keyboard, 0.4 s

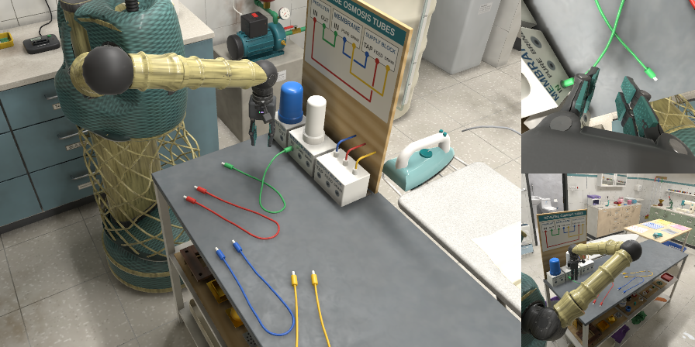R 12 1003 1314, 0 100 0, -99 0 11, 40. Camera 1122, 0 66 75, 100 -1 0

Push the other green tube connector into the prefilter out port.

> a51 f14 s15 q36
